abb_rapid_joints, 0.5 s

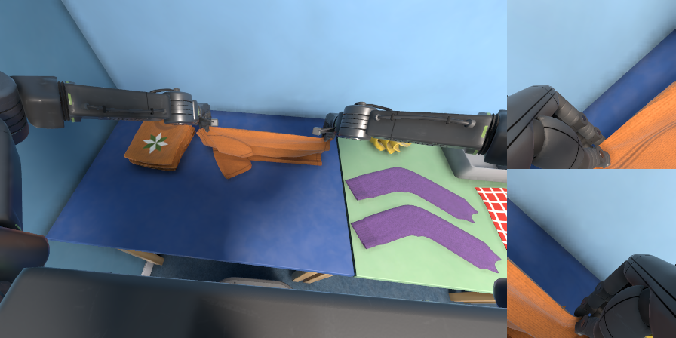R joints 90 45 -114 102 38 -53 85, 583 -187 911, 8 0 -100, 100 -3 8, 0, tips 12 31 104, 18 41 105, 3 41 105, -10 38 102, -23 40 92. L joints 95 43 -121 99 41 -45 84, 596 193 910, 8 0 -100, -100 3 -8, 0, tips 13 -30 105, 18 -42 106, 3 -41 106, -11 -38 102, -24 -40 92. Torso joints 756. Base. Head 4 57. Camera 124 5 1412, 54 4 -84, 8 -100 0
T_ROB_R: MoveAbsJ [89.6,44.8,-114.4,102.1,37.9,-52.8,85.3], vmax, fine, tool0;
T_ROB_R: g_MoveTo 0.0;
T_ROB_R: Set_thumb [11.7,31.5,104.4];
T_ROB_R: Set_index [18.4,41.2,105.2];
T_ROB_R: Set_middle [2.8,40.8,104.6];
T_ROB_R: Set_ring [-10.1,37.9,102.1];
T_ROB_R: Set_little [-22.9,40.3,92.2];
T_ROB_L: MoveAbsJ [94.6,43.0,-121.4,98.5,40.6,-45.1,83.6], vmax, fine, tool0;
T_ROB_L: g_MoveTo 0.0;
T_ROB_L: Set_thumb [12.9,-29.8,105.5];
T_ROB_L: Set_index [18.3,-42.3,105.6];
T_ROB_L: Set_middle [2.9,-41.3,105.6];
T_ROB_L: Set_ring [-10.9,-38.1,102.1];
T_ROB_L: Set_little [-23.6,-40.3,92.1];
Set_torso [755.5];
Set_base [0.0,0.0,0.0];
Set_head [4.5,57.3];

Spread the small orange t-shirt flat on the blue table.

T_ROB_R: MoveAbsJ [84.9,47.3,-114.4,107.8,25.3,-55.6,93.5], vmax, fine, tool0;
T_ROB_R: Set_thumb [18.2,69.7,80.4];
T_ROB_R: Set_index [14.5,19.2,93.2];
T_ROB_R: Set_middle [4.5,31.3,98.9];
T_ROB_R: Set_ring [-10.1,37.8,102.0];
T_ROB_R: Set_little [-22.7,41.1,92.1];
T_ROB_L: MoveAbsJ [89.3,46.4,-120.1,104.5,26.6,-48.3,92.3], vmax, fine, tool0;
T_ROB_L: Set_thumb [18.7,-71.7,79.8];
T_ROB_L: Set_index [14.5,-19.5,92.9];
T_ROB_L: Set_middle [4.1,-29.5,98.6];
T_ROB_L: Set_little [-23.4,-41.0,92.0];
Set_base [0.0,-0.1,0.0];
